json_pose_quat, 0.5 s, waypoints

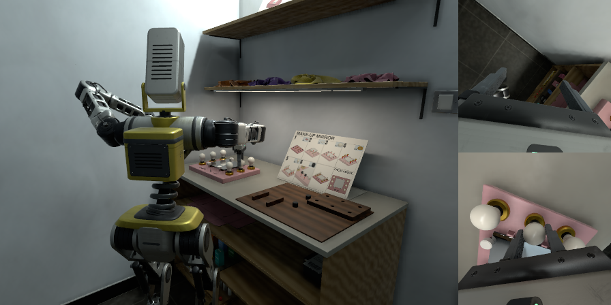R 599 -218 81, 0 0 -100, -99 14 0, 42. L 392 286 169, 12 32 -94, 94 -34 0, 110. Base. Camera -902 -377 493, 96 14 -22, 15 -99 -1
{"right": {"position": [0.599, -0.218, 0.081], "rotation": [0.000, 0.656, -0.755, -0.001], "gripper": 0.042}, "left": {"position": [0.392, 0.286, 0.169], "rotation": [0.099, -0.807, -0.565, -0.143], "gripper": 0.110}, "base": [0.000, 0.000, 0.000]}

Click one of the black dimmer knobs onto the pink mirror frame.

{"right": {"position": [0.600, -0.219, 0.081], "rotation": [0.000, 0.649, -0.760, -0.001], "gripper": 0.054}}
